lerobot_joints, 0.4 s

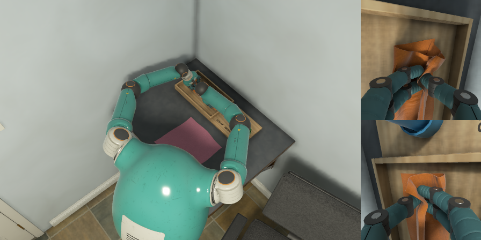R joints 100 16 -80 57 -124 80 94, 643 11 37, 42 -21 -88, -79 40 -47, 0, tips 0 -8 146, 12 3 147, -12 6 147. L joints 89 44 -70 61 -103 53 12, 717 156 36, 42 -21 -88, 79 -39 47, 0, tips 0 8 146, 12 -5 148, -12 -3 147. Torso joints 434. Base. Camera -445 -296 1550, 50 24 -83, 41 -91 -2
{"right_j1.pos": 100.0, "right_j2.pos": 16.0, "right_j3.pos": -79.9, "right_j4.pos": 56.7, "right_j5.pos": -123.8, "right_j6.pos": 79.8, "right_j7.pos": 93.8, "right_grip.pos": 0, "right_thumb_x.pos": 0.0, "right_thumb_y.pos": -7.6, "right_thumb_z.pos": 146.2, "right_index_x.pos": 11.5, "right_index_y.pos": 2.7, "right_index_z.pos": 147.5, "right_middle_x.pos": -11.5, "right_middle_y.pos": 6.4, "right_middle_z.pos": 147.3, "left_j1.pos": 88.7, "left_j2.pos": 44.0, "left_j3.pos": -70.1, "left_j4.pos": 60.8, "left_j5.pos": -102.8, "left_j6.pos": 53.1, "left_j7.pos": 11.7, "left_grip.pos": 0, "left_thumb_x.pos": 0.0, "left_thumb_y.pos": 7.5, "left_thumb_z.pos": 146.0, "left_index_x.pos": 11.5, "left_index_y.pos": -4.5, "left_index_z.pos": 147.6, "left_middle_x.pos": -11.5, "left_middle_y.pos": -3.0, "left_middle_z.pos": 147.3, "t1.pos": 433.7, "forward.pos": 0.0, "left.pos": 0.0, "turn_left.pos": 0.0}

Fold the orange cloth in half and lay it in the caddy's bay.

{"right_j1.pos": 100.5, "right_j2.pos": 16.2, "right_j3.pos": -79.1, "right_j4.pos": 56.5, "right_j5.pos": -122.6, "right_j6.pos": 80.4, "right_j7.pos": 92.8, "right_grip.pos": 0, "right_thumb_x.pos": 0.0, "right_thumb_y.pos": 15.9, "right_thumb_z.pos": 132.8, "right_index_x.pos": 11.5, "right_index_y.pos": -16.3, "right_index_z.pos": 137.2, "right_middle_x.pos": -11.5, "right_middle_y.pos": -12.3, "right_middle_z.pos": 137.7, "left_j1.pos": 89.4, "left_j2.pos": 44.2, "left_j3.pos": -70.0, "left_j4.pos": 60.9, "left_j5.pos": -102.1, "left_j6.pos": 54.6, "left_j7.pos": 11.5, "left_grip.pos": 0, "left_thumb_x.pos": 0.0, "left_thumb_y.pos": -15.7, "left_thumb_z.pos": 133.1, "left_index_x.pos": 11.5, "left_index_y.pos": 14.5, "left_index_z.pos": 137.6, "left_middle_x.pos": -11.5, "left_middle_y.pos": 15.6, "left_middle_z.pos": 137.5, "t1.pos": 433.6, "forward.pos": 0.0, "left.pos": -0.1, "turn_left.pos": 0.0}
